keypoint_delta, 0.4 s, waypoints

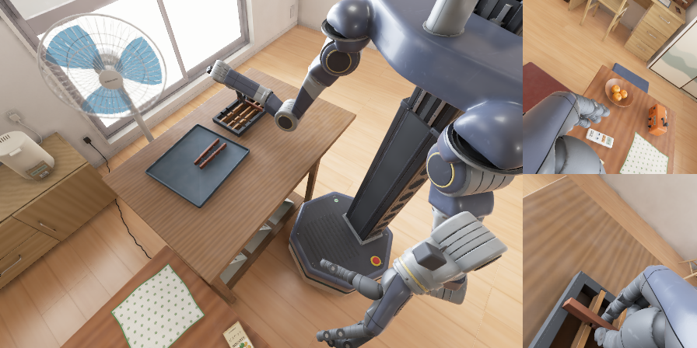R -110 774 942, 4 100 -3, 63 0 77, 0, tips 16 37 125, 16 56 126, 7 44 67, -10 41 59, -22 41 54. L 88 509 76, -82 50 26, 12 -31 95, 96, tips 15 12 123, 21 -106 124, 4 -106 125, -13 -107 122, -28 -104 102. Base. Camera 815, -4 82 57, 100 5 0

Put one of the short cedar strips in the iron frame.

R500503500501501501501501501t501506498i501493498m500500500r500500500l500500500 L500500500500500500500500500 B500500500
